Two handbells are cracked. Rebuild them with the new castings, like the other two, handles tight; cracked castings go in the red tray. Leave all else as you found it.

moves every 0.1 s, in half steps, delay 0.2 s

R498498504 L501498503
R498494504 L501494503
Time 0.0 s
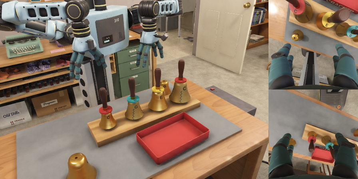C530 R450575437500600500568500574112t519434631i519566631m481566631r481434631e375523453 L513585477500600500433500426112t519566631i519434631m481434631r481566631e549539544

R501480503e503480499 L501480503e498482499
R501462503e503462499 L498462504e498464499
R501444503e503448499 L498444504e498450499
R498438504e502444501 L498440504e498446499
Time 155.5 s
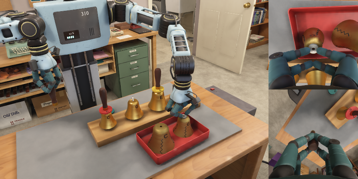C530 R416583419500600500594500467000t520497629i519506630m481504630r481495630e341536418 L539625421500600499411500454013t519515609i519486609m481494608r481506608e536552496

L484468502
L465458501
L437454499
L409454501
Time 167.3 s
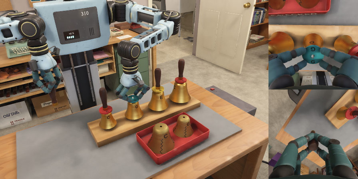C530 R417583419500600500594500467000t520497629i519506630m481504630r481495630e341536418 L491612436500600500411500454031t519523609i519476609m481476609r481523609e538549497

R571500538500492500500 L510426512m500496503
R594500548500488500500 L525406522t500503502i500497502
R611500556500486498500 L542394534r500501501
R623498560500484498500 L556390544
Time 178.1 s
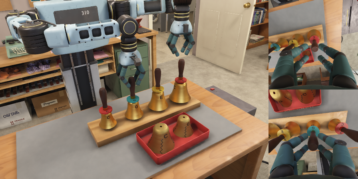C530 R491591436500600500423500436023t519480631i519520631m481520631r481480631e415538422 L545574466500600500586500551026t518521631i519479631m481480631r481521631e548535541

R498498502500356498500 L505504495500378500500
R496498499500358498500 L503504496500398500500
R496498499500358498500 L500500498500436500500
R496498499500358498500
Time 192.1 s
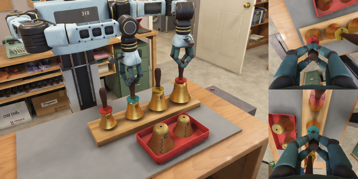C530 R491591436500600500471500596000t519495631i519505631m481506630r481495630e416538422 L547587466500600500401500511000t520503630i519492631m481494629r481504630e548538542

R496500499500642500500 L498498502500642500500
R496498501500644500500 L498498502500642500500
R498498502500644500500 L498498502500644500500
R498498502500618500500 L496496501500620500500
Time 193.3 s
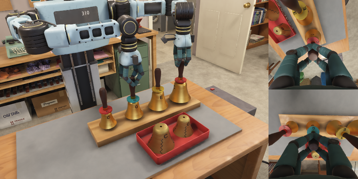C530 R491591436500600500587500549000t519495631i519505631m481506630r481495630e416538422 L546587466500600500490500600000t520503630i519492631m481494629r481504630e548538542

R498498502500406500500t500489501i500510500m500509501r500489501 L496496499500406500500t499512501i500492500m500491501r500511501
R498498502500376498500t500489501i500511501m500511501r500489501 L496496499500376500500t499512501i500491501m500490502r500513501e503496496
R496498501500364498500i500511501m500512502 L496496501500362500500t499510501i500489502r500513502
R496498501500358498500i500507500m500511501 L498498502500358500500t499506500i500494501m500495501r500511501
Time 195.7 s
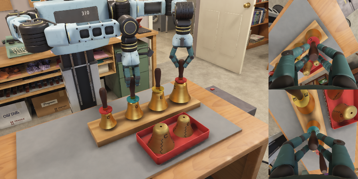C530 R491591436500600500536500407017t519483631i519517631m481517631r481483631e416537422 L547587466500600500600500497018t518517631i519483631m481483631r481517631e548538542

R498500500500358500500 L498498500500358500500
R498500502500358500500 L498500500500356500500e503496496
R498500502500366500500 L498500502500364500500
R498498502500402500500 L498498502500402500500
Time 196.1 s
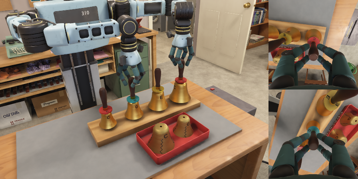C530 R491591436500600500596500473017t519483631i519517631m481517631r481483631e416537422 L546587465500600500562500578018t518517631i519483631m481483631r481517631e548538542

hold
L498498502500480500500
hold
hold
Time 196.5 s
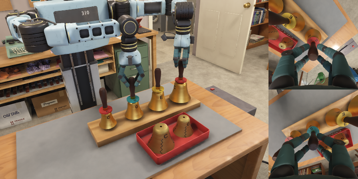C530 R491591436500600500600500505017t519483631i519517631m481517631r481483631e416536422 L546587466500600500534500594018t518517631i519483631m481483631r481517631e548538542

hold
Rt500505500i500495500m500495500r500505500 L496498501500502500500t500495500i500505500m500505500r500495500
R496500501500502500500
R496500501500504500500t500505500i500495500m500494500 L496498501500504500500m500505500r500495500
Rt500505500i500495500m500494500r500505500 L498498500500504500500t500495500i500505500m500505500r500495500
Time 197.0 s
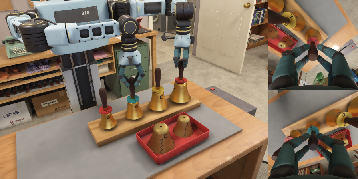C530 R491591436500600500600500506011t519486631i519514631m481514631r481486631e416536422 L546587466500600500534500594012t518514631i519486631m481486631r481514631e548538542

R498498500500504498500t500505500i500495500m500494500r500505500 L498498500500504500500t500495500i500505500m500505500r500495500
R498498500500512498500t500505500i500495500m500494500r500505500 L498498502500512500500t500495500m500505500r500495500
R498498502500550500500t500505500i500495500m500494500r500505500 L496498501498550500500t500495500i500505500m500506500r500495500
R496498501500592500500i500495500r500505500 L496498501498592500500t500495500i500505500r500495500
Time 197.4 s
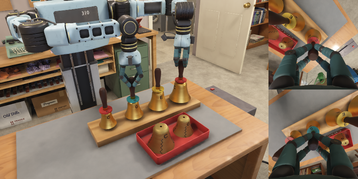C530 R491591436500600500600500502001t519492631i519509631m481509632r481491631e416537422 L547587466500600500537500593002t518509631i519491631m481490632r481510631e548538542

R496498501500622500500t500507497i500490496m500489495r500510496e504508503 L498498502500622500500t500497498i500506497m500506497r500494497
R496498501500636500500t499513493i500481490m500480489r500518490 L498500502500636498500t500490495i500516492m500516492r500483492
R496500499500642500500t499518490i500475485m500473484r500525485 L498500500500642498500t500484492i500525486m500524486r500475486e503498496
R496498499500644500500r500524486 L496498499500644500500t500484492i500525486m500524486r500475486
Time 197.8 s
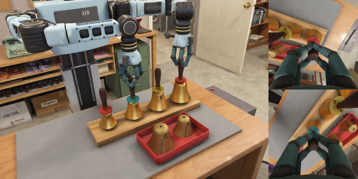C530 R491591436500600500584500445000t519494631i519506631m481506632r481494631e416537422 L547587466500600500583500555000t519506631i519493631m481494631r481507631e548538542

R496498501500644500500m500475485 L496496501500644500500
R498498502500642502500 L496496501500642500500r500476486
R498498502500642502500 L498496502500642500500
R498498502498642502500 L498498502500642500500
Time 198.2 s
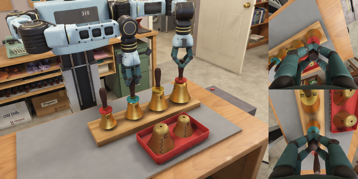C530 R491591436500600500516500401000t519495631i519506631m481505631r481495631e415538422 L546587466500600500597500476000t519504630i519494631m481495631r481506631e548538542

R496498501498644500500 L496498501498644500500
R496498501498644500500 L496498501498644498500
R496498501500644500500 L496498501498644498500e502496498
R496498501500642500500 L498498502500644498500
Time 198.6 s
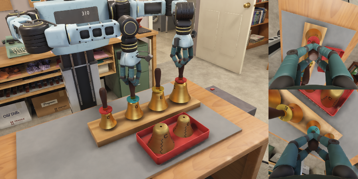C530 R491591436500600500438500422000t519495631i519506631m481505631r481495631e416537422 L546587466500600500548500412000t519504630i519494631m481495631r481506631e548538542

R496498501500642500500 L498496502500644500500
R496498501500642502500 L498498502500642500500
R498498500500644502500 L496498501500642500500
R498498502500644502500 L496498501500642500500
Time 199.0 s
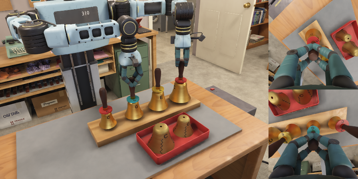C530 R491591436500600500400500503000t519495631i519506631m481505631r481495631e415538422 L547587466500600500458500409000t520504630i519494631m481495631r481506631e548538542

R498498502500644500500 L496496501500644500500
R496498501498642500500 L498496502500644500500
R496498501498642500500 L498498502500644500500e502496498
R496498501500644502500 L498498502500644500500
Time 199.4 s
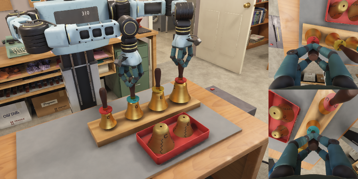C530 R491592436500600500427500569000t519495631i519506631m481505631r481495631e416538422 L546587466500600500408500460000t520504630i519494631m481495631r481506631e548538542

R496498499500644500500 L496498501500642500500
R498498500500644500500 L496498501500642500500
R496498501500642500500 L496498501500642500500
R496498501500642500500 L496498501500644500500
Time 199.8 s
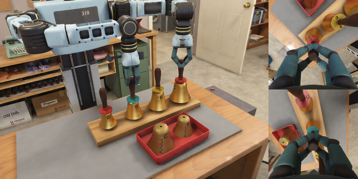C530 R491592436500600500501500600000t519495631i519506631m481505631r481495631e415538422 L546587466500600500409500540000t520504630i519494631m481495631r481506631e548538542

R496498501500642500500 L498498500500644500500
R498498502500636500500 L498496500500636500500
R498498502500598500500 L498498502500598500500
R498498502500554500500
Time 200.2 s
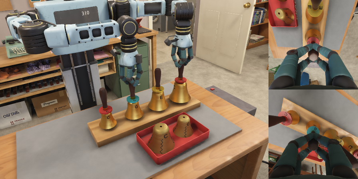C530 R491592436500600500574500567000t519495631i519506631m481505631r481495631e415538422 L547587465500600500467500595000t520504630i519494631m481495631r481506631e548538542

hold
hold
hold
hold
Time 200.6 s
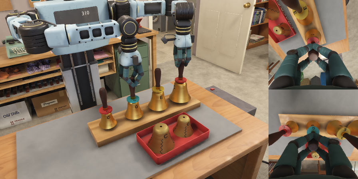C530 R491592436500600500588500548000t519495631i519506631m481505631r481495631e416538422 L547587466500600500490500599000t520504630i519494631m481495631r481506631e548539542

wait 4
R496498499500496500500t500513493i500479488m500478487r500520488 L498498500500498500500t499488493i500521488m500520488r500479488
R496498499500486500500t500504497i500491494m500491494r500508495 L498498500500488500500t499497497i500509494m500508494r500491494
R496498501500450500500t500492500i500506499m500506499r500494499 L496498501500450500500t499508500i500495499m500494499r500506499
R498498502500408500500t499488501i500511500m500511500r500489500 L496498501500408500500t499512501i500490500m500488500r500511500e502494498
R498498502500378500500i500511501m500511501r500490501e502506502 L496498501500376498500i500489501m500490501r500511501
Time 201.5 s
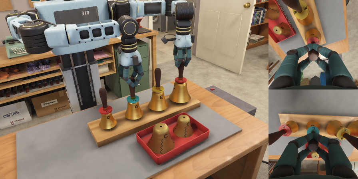C530 R491592436500600500585500553000t519494630i519506631m481506631r481494631e416538422 L547587465500600500485500599000t519505630i519494630m481494630r481506631e548539542

R498498502500364500500i500510501m500510501r500491501 L498498502500364500500t499508501i500491501m500492501r500511501e503494496
R496500501500360500500t500498500i500504500m500504500r500496501 L498498502500360500500i500496501r500505501
R496498499500358498500i500501500 L498498500500358500500t500501500r500501500
R496500501500358498500 L498500502500358500500
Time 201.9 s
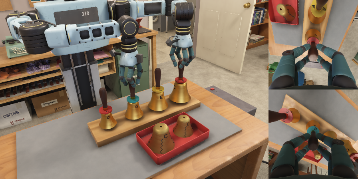C530 R491592436500600500533500595017t518483631i519517631m481516631r481484631e416538422 L546587466500600500426500567017t518517631i519483631m481484631r481517631e548538542

R498498502500358500500i500499500 L496498501500358500500
R498498502500358500500r500501500 L496498501500358500500t500499500
R498498502500358500500 L498498502500358500500
R498500502500358498500 L498498500500360498500
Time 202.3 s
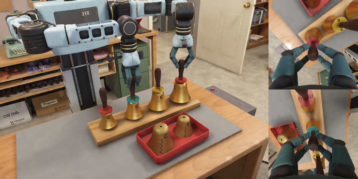C530 R491592436500600500453500588018t519483631i519517631m481517631r481483631e416538422 L546587466500600500400500492019t518517631i519483631m481483631r481517631e548538542

R496500499500358498500 L498498500500360498500
R496500499500358498500 L496498499500358500500
R496498499500358500500 L496498501500358500500e502496498
R498498502500358500500 L498498502500358500500
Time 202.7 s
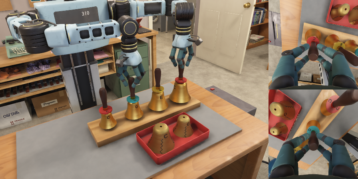C530 R491592436500600500403500525017t519483631i519517631m481517631r481483631e416537422 L547587465500600500438500422018t518517631i519483631m481483631r481517631e548539542

R498498502500358500500 L498498502500358500500
R498498502500358498500 L498498502500358500500
R498498502502358498500 L496498501500358500500
R496498501502358498500 L496498501500360500500
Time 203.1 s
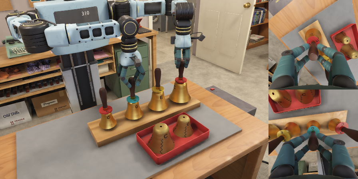C530 R491592436499600500416499446017t519483631i519517631m481517631r481484631e416537422 L547587466500600500516500401018t518517631i519483631m481483631r481517631e548538542

R496500501500358498500 L496498501500360500500
R496500501500358498500 L498498500500358500500
R498500502500358498500 L498498500500358500500e503496494
R498498500500360500500 L498500500500358500500
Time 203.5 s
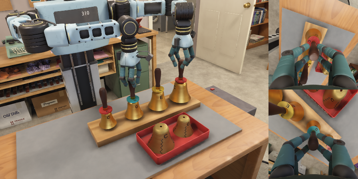C530 R491592436500600500493500400017t519483631i519517631m481517631r481484631e416537422 L546587466500600500588500453018t518517631i519483631m481483631r481517631e548539542

R498498500500360500500 L498498502500358500500
R496498499500358500500 L498498502500358500500
R496498501500358498500 L498498502500358500500
R496498501500358498500 L496498501500360500500
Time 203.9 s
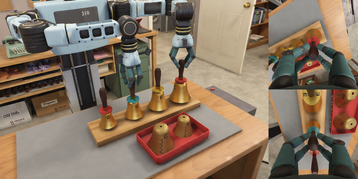C530 R491592436500600500560500420017t519483631i519517631m481517631r481484631e416537422 L547587465500600500597500523018t518517631i519483631m481483631r481517631e548538542

R498498502500366498500 L496498501500366500500
R498500502500404500500 L496498501500404500500
R498500502500448500500
hold
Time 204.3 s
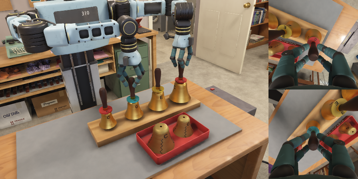C530 R491591436500600500599500486017t519483631i519517631m481517631r481484631e415537422 L546587466500600500552500585018t518517631i519483631m481483631r481517631e548538542

hold
L498498500500498500500
R496498499500500500500
hold
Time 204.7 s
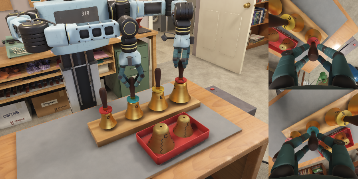C530 R491592436500600500600500501017t519483631i519517631m481517631r481484631e416537422 L546587466500600500540500592018t518517631i519483631m481483631r481517631e548539542

hold
R498498502500502500500t500505500i500495500m500495500r500506500 L498498502500502500500t500495500i500506500m500504500r500495500
L498498502500504500500
R498500502500504500500t500505500i500495500 Lt500495500i500506500r500495500
R498500502500504500500t500505500i500495500m500495500r500506500 L496500501500504500500t500495500i500506500m500504501r500495500
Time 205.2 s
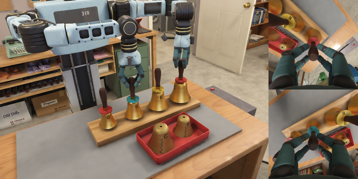C530 R491592436500600500600500501014t519485631i519515631m481515631r481486631e416537422 L547587465500600500540500592014t518515631i519485631m481484631r481516631e548539542

R496500501500504500500t500505500i500495500m500495500r500506500 L496500501500504500500t500495500i500506500m500504501r500495500
R496498501500512500500t500505500i500495500m500495500r500506500 L496498501500512500500t500495500i500506500m500504500r500495500
R496498501500548500500i500497500m500495500 L498498502500548500500t500495500i500505500m500506500r500495500
R498498500500590500500t500500499i500501500m500495500 L498498502500590500500t500494498i500510496m500510496r500491496e502494498
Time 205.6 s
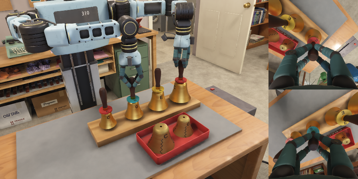C530 R491592436500600500600500497002t519492631i519510631m481510631r481492632e416537422 L546587466500600500543500590000t518508631i519492632m481489632r481510631e548539542

R498498500500622500500t500513493i500480490m500481490r500520489e502508502 L498498500500622500500t500481490i500529482m500529483r500472483
R498498502500636500500t500525484i500464475m500465474r500536473 L498498500498636500500t500471479i500542463m500541466r500458465
R496498501500640500500t500532477i500456460m500457459r500544458 L496498499498640500500t500469476i500545457m500542461r500457461
R496496501498642500500i500459461 L496496501498642500500i500544458m500541462
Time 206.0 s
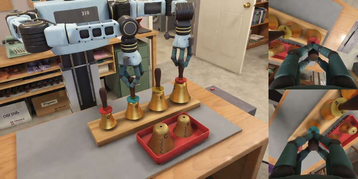C530 R491592436500600500586500450000t519494630i519506630m481507631r481495631e416538422 L547588466500600500581500559000t519505630i519494631m481495630r481506630e548538542

R496496501498642502500m500459461 L496496501500642498500t499471478r500459462
R496496501498642502500t499529479i500459462 L496496501500642498500
R496496501500642500500 L496496501500642498500e503496496
R496496501500642500500 L496496501500642500500
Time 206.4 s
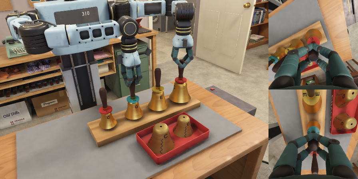C530 R491592436500600500522500403000t519496629i519505630m481505630r481496631e416538422 L547588465500600500598500481000t519503629i519495631m481496630r481505630e548539542

R496496501500642500500 L498496502500640500500
R496496501500642500500 L498496502500640500500
R498496502498642500500 L498496502498642500500
R498496502498642502500 L496496501498642500500
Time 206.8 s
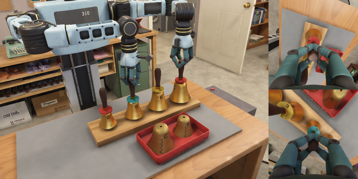C530 R491592436500600500444500417000t519496629i519505630m481505630r481496631e415538422 L547588465500600500553500415000t519503629i519495631m481496630r481505630e548538542

R498496502500642502500 L496496501498642500500
R496496501500642500500 L496496501500642498500e503496496
R496496501500642500500 L496496501500642498500
R496496501500642500500 L496496501500642500500
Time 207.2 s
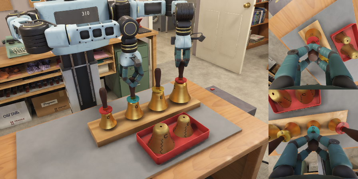C530 R491592436500600500400500495000t519496629i519505630m481506630r481496631e416538422 L547588465500600500465500406000t519503629i519495631m481496630r481505630e548538542

R496496501500642500500 L496496501500642500500
R496496501500642502500 L498496502500642500500
R496496501500642502500 L498496502500642500500
R496496501500642502500 L498496502500642500500
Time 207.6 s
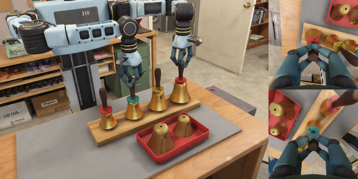C530 R491592436500600500422500562000t519496629i519505630m481506630r481496631e415538422 L547588465500600500412500453000t519503629i519495631m481496630r481505630e548538542

R498496502500642500500 L496494501500642500500
R498496502500642500500 L496494501500640500500
R496496501500642500500e502508500 L496496501500642500500e502496500
R496496501500642502500 L496496501500642500500
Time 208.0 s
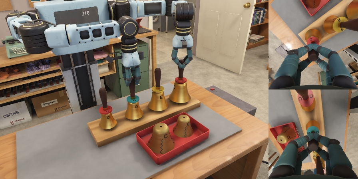C530 R491592436500600500492500600000t519496629i519505630m481506631r481497631e416538422 L547588465500600500405500533000t519503629i519494631m481496630r481505630e548539542

R496496501500642502500 L498494502500642500500t500476483i500540466m500535470r500463469
R496496501500634502500r500541460 L498494502500634500500t500477485i500539469m500534473r500464472
R496496501498596500500 L498494502500596500500t499474482i500542463m500537468r500461466
R496496501500554500500 L496496501500554500500t499477485i500539468m500534473r500464471
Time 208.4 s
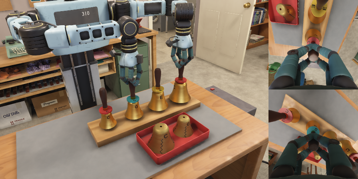C530 R491592436500600500574500568000t519496629i519505630m481506631r481498630e416539422 L547588465500600500467500595000t520503629i519494631m481496629r481506630e548538542

Lt499474482i500542463m500537468r500461466
Lt499472479i500544458m500539463r500458461
hold
hold
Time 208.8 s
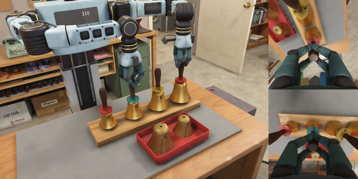C530 R491592436500600500587500549000t519496629i519505630m481507631r481498630e416539422 L547588465500600500490500599000t520503629i519494631m481497629r481506630e548538542

Rt500526482i500463467m500461466r500537466 Lt499476483i500541464m500536469r500462467
Rt500509493i500481486m500479485r500518485 Lt499492494i500522484m500517487r500480486
Rt499489501i500508499m500506498r500490499 Lt499513501i500494498m500491500r500507499
Rt499481502i500519501m500517500r500479501 Lt499521502i500482500m500480502r500518501
Rr500480501
Rt499486501i500516502r500481501 Lt499513502i500483501m500483502r500515502
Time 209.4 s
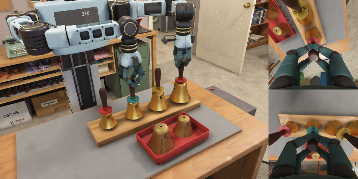C530 R491592436500600501587500549014t519483631i519513630m481514630r481488630e416539422 L547588465500600500490500600014t519516630i519486630m481487630r481514630e548538542

Rt500492500i500507501m500506501r500486500 Lt500504500i500493500m500492500r500507500
Rt500498500r500495500 Lt500501500m500497500
Rt500502500r500501500
hold
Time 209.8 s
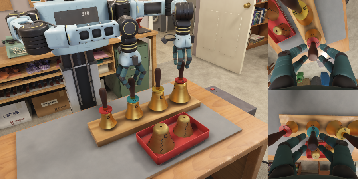C530 R491592436500600500587500549034t519473631i519523631m481523631r481473631e416538422 L547588465500600500490500600032t519524631i519476631m481476631r481524631e548538542

hold
Lr500499500
hold
L498498502
R498496500t500494500i500506500m500506500r500494501 L498496502t500506500i500494500m500494500r500507500
R498486502t500484500i500516500m500516500r500484501 L498486502t500516500i500484500m500484500r500516500
R498470502 L498472502
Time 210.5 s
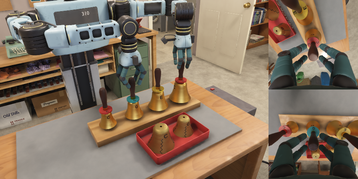C530 R491592436500600500587500549031t518476631i519524631m481524631r481476631e416538422 L547588465500600500490500600032t519524631i519476631m481476631r481524631e548538542

R496446501m500512500r500489500 L496450501
R493428503498498500500 L495430503
R486424512498490500500 L492418517500494500500
R476432525500478500500 L487420536500486500500
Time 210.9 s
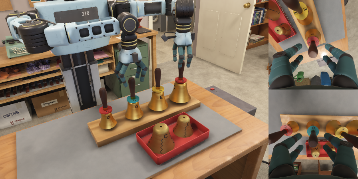C530 R491584436500600500587500549061t518461631i519539631m481539631r481461631e416535422 L547581466500600500490500600063t519539631i519461631m481461631r481539631e548537541

R466452538500466500500 L478442570500474500500
R459468547500458500500 L472468595500464500500
R454480552500456500500 L468486613502458500500
R454484554500454500500 L465494616502458500500
